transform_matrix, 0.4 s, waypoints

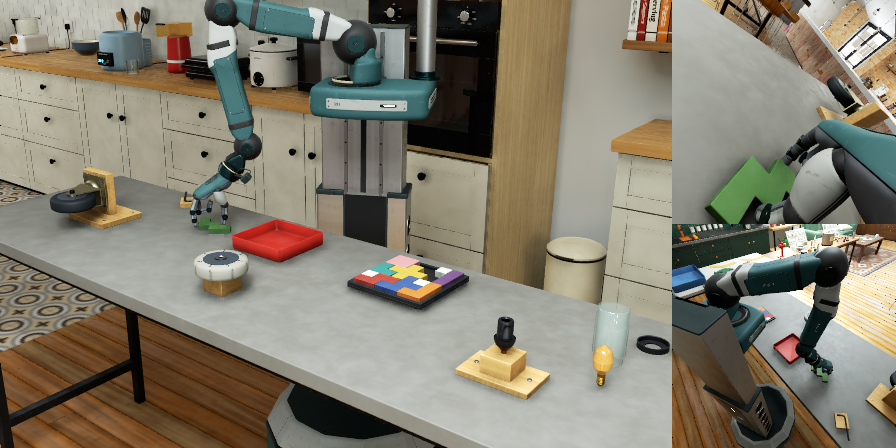R 182 -380 870, -4 -1 -100, 33 -94 0, 35, tips 15 13 124, 15 81 125, 6 43 68. Base. Camera 2084 397 1561, -92 -20 -33, -21 98 -1
matrix: 0.942 0.333 -0.044 0.182 0.333 -0.943 -0.014 -0.380 -0.046 -0.001 -0.999 0.870; gripper: 0.035; thumb: 0.015 0.013 0.124; index: 0.015 0.081 0.125; middle: 0.006 0.043 0.068
base: 0.000 0.000 0.000

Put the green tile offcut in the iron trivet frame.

matrix: 0.851 0.505 -0.146 0.184 0.497 -0.863 -0.089 -0.380 -0.171 0.003 -0.985 0.869; gripper: 0.020; thumb: 0.016 0.021 0.124; index: 0.016 0.072 0.125; middle: 0.006 0.043 0.064
